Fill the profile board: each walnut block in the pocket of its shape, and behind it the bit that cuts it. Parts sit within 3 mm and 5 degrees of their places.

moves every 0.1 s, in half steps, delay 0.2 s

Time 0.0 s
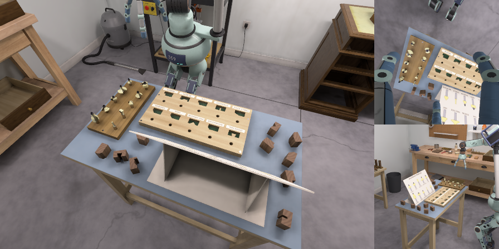C552 R462576425500600500590500457142t500418647i571541647m429541647e477502510

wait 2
B500502500
B500505500
B501508501
B501510501
B501511501
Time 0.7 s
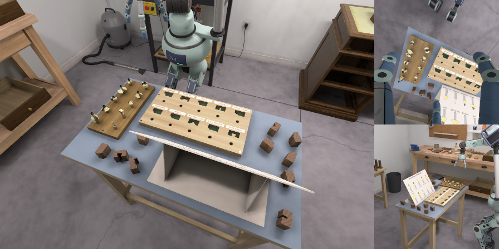C552 R464576424500600500590500457142t500418647i571541647m429541647e479502509

B501513501
B502516502
B502519502
B502521502
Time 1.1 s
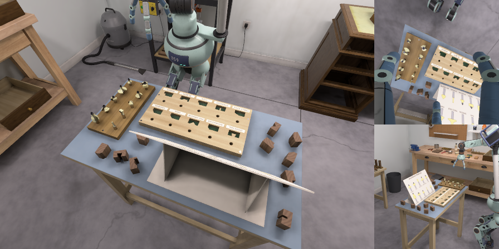C552 R469576421500600500590499457142t500418647i571541647m429541647e484502506

B502522502
B502524502
B503526502
B503528503
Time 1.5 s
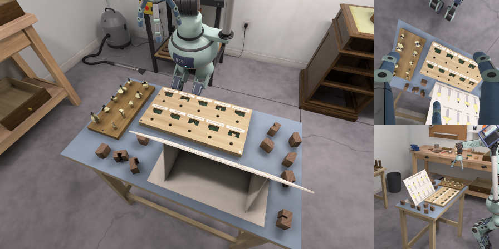C552 R478576416500600500591500457142t500418647i571541647m429541647e492502501

B503529503
B503531503
B503532503
B503534503
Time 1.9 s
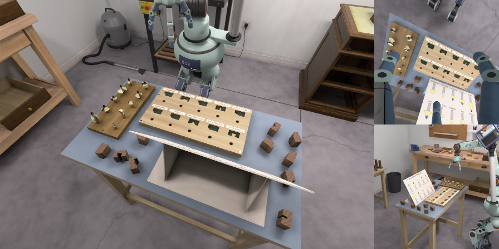C552 R489576409500600500591500458142t500418647i571541647m429541647e503502494

B503536503
B503536503
B504537504
B504537504
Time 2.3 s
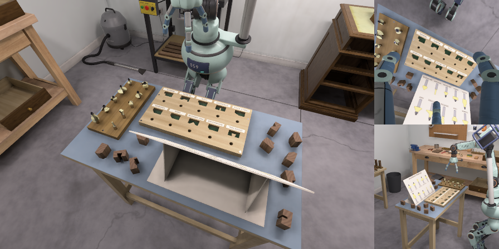C552 R504576401500600500591500459142t500418647i571541647m429541647e517502487

B504539504
B504540503
B503540503
B503540504
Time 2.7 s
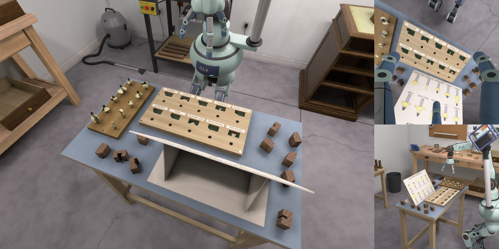C552 R519576392500600500592500460142t500418647i571541647m429541647e531502478

B504541504
B504540504
B504541504
B504540504
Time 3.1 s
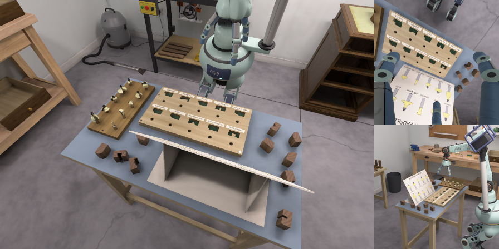C552 R536576384500600500592500461142t500418647i571541647m429541647e547502469

B504540504
B504539504
B504539503
B503538503
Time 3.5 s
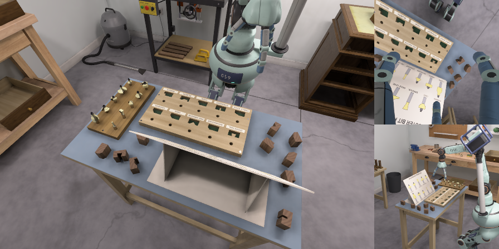C552 R552576375500600500593500462142t500418647i571541647m429541647e562502461

B503537503
B503537504
B504536504
B503533503
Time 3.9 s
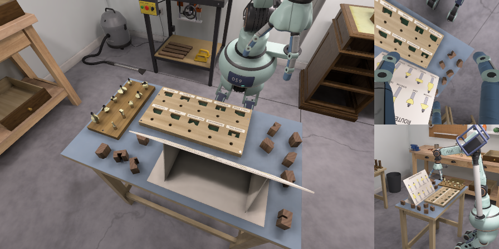C552 R568576368500600500593500463142t500418647i571541647m429541647e577502453

B503532503
B503531503
B503530503
B503528502
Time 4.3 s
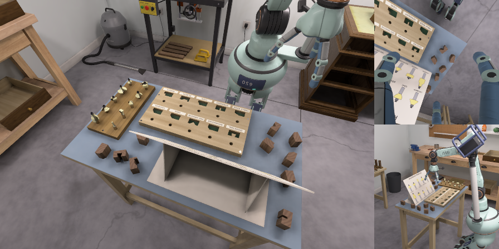C552 R582576361500600500593500464142t500418647i571541647m429541647e590502447

B503526502
B502524502
B502523503
B502521502
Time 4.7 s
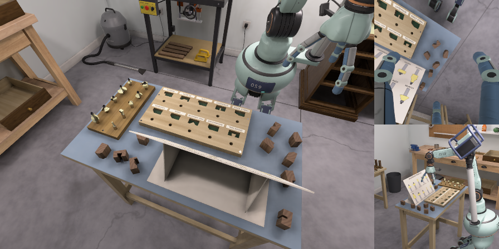C552 R593576355500600500594500465142t500418647i571541647m429541647e600502441

B502518502
B501516501
B501514501
B501512501
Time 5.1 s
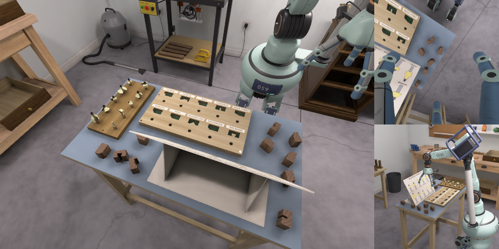C552 R601576352500600500594500465142t500418647i571541647m429541647e608502438

B501509501
B501507501
B501505501
hold
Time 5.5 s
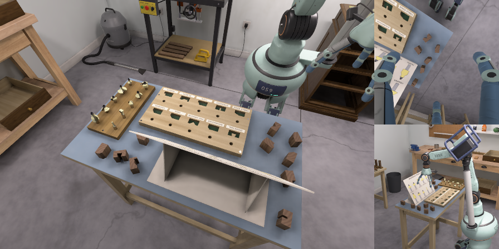C552 R605576350500600500594500466142t500418647i571541647m429541647e612502436

hold
hold
hold
hold
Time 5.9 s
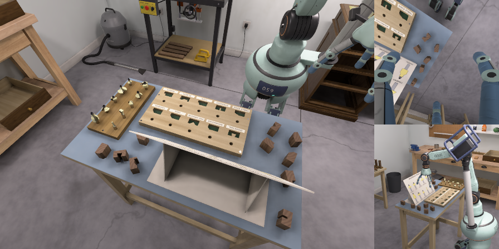C552 R605576350500600500594500466142t500418647i571541647m429541647e612502435

R500514500500506500500t500505500i495497500m505497500
R500528500500514500500t500512500i490494500m510494500
R500542502500520500500i490494500m510494500
R502554502500528500500t500510499i491495499m509495499
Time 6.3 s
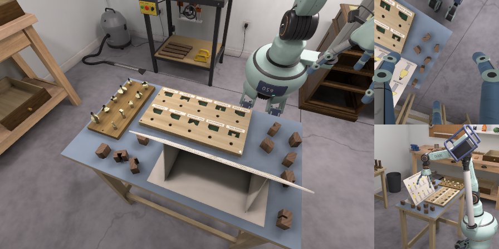C552 R605579350500600500592500461136t500423647i566538647m434538647e612502435

R502570502500536500500t500506500i491495500m509495500
R502578502500540500500t500505500i490495500m510495500
R501584504500544500500t500505500i490494500m510494500
R501586504500544500500t500507500i490494500m510494500
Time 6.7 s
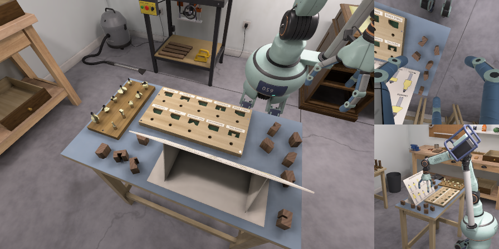C552 R606593350500600500579500439112t500434647i554531647m446531647e612503432

R502588502498544500500t500508500i490494500m510494500
R502590502498544500500t500508500i490494500m510494500
R502588502500544500500t500508500i490494500m510494500
R500586502500544500500t500508500i490494500m510494500
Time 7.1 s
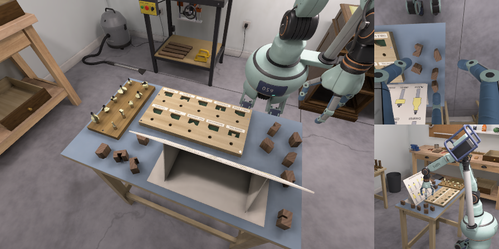C552 R606613351501600500554500416088t500443647i543525647m457525647e611506425

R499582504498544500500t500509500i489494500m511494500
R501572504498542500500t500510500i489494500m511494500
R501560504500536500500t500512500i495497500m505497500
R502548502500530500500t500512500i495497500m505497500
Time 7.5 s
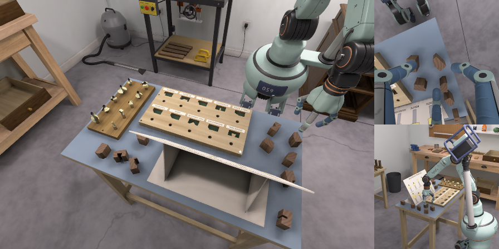C552 R606630351501600500524500403062t500453647i531518647m469518647e610510416

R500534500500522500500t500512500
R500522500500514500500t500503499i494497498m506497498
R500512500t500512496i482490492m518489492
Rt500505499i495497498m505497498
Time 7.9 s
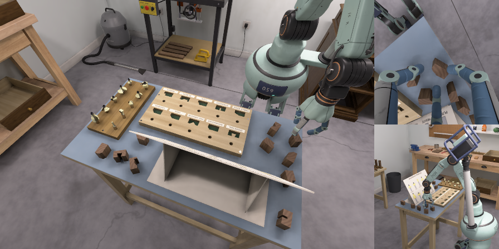C552 R606639351501600500507500400046t500467647i526515647m474515647e610513411

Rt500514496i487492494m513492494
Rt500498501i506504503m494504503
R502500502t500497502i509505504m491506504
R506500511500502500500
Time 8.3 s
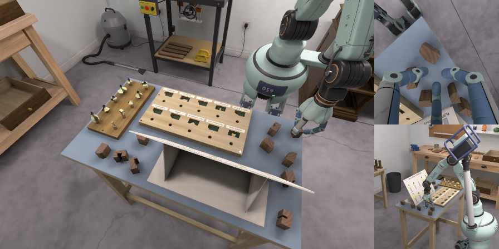C552 R606639351501600500507500400021t500477643i514508642m486508642e610513411

R512498524
R520498538498504500500
R527500547
R522500540500504500500m499500500
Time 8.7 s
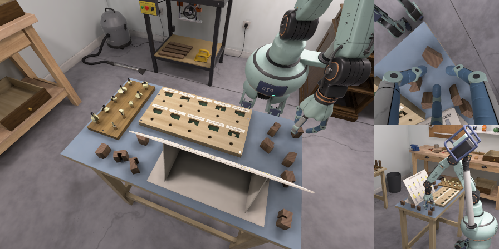C552 R609639356501600500505500400042t500471646i525514647m475515647e610511414

R514500527
R508500513
hold
hold
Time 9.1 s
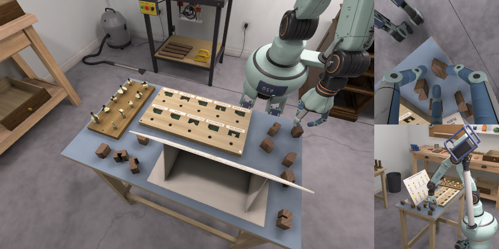C552 R612639363500600499503499400043t500470647i525514647m474515647e612509418

hold
R498510500
R496520499
R496530497
R498536498
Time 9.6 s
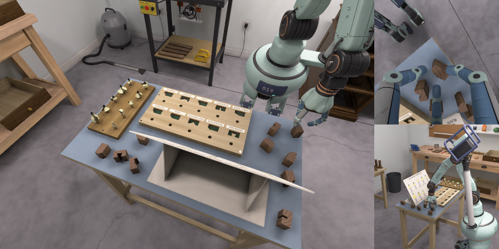C552 R612640363501600500503500400043t500470647i525514647m474515647e611510416

R498532500
R500524502t500506500i495497500m505497500
R500516500t500502499i498499499m502499499
R500510500t500505499i493496498m507496498
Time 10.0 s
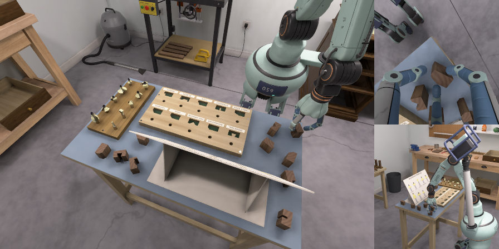C552 R611647363501600500503500400043t500471647i525514647m474515647e611513411

Rt500505500i496497500m504497500
Rt500503501i497498501m503498501
Rt500503501i502501501m498501501
R500500500502500500500t500502500i499500500m501500500
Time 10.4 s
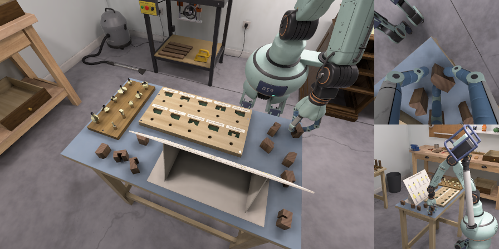C552 R611649363501600500503500400030t500477646i520511646m479511646e611513410

Rt500503499i495498498m505498498
Rt500505498i491495497m509495497
hold
hold
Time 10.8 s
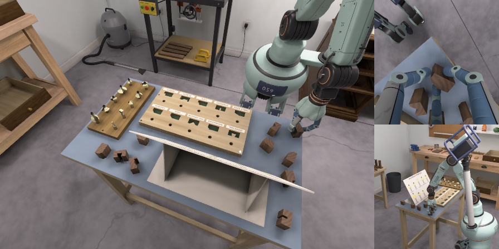C552 R611649363500600500503500400028t500480646i519511646m480511646e611513410

R500492500
R498482502i493498497m507498497
R487468506498492502500
R472458512500482502500
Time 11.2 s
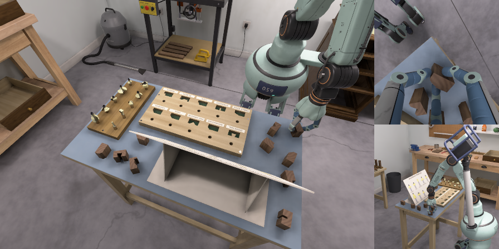C552 R611648363500600500503500400025t500480646i519509646m481510646e611512411

R452446518499470504500
R435440526499458506500
R420448533501448508500
R404462539501440508500
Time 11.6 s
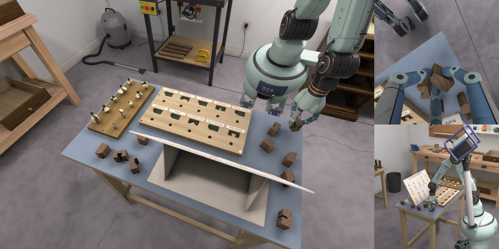C552 R604638365499600499520499402025t500480646i519509646m481510646e610507423

R398486540503436509500
R398508542502436511500
R398522542504434513500
R400528540504436513500
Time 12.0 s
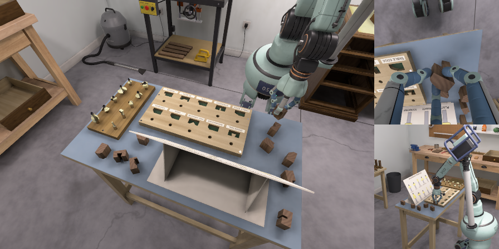C552 R583632373494600497560501420025t500480646i519509646m481510646e607505429

R413530534504446511500
R428526529505456509500
R450520520503470507500
R467514513501480506500
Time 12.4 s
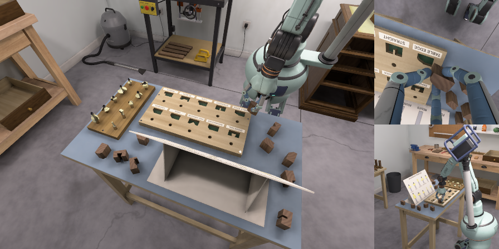C552 R563637381489599495588507453025t500480646i519509646m481510646e601507426

R485508508501490504500
R495502503
hold
hold
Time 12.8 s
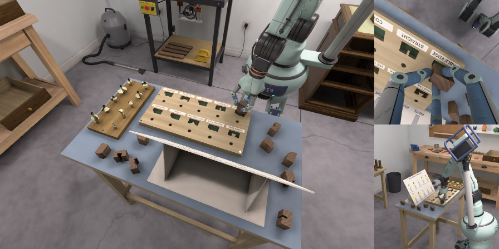C552 R557640383487599495593511465025t500480646i519509646m481510646e599508425

Rm508499498
R498504498
R496508497500498500500
R494510497i492498497m507498497
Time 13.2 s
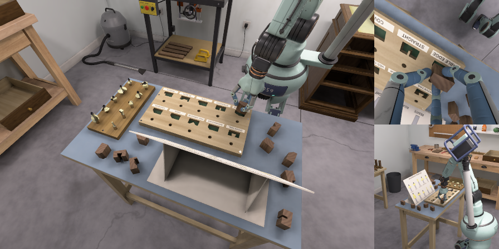C552 R557640383486599495593511465025t500481646i519509646m481510646e599508425

R496510497
R500508498m507497497
R502504500
R502502502
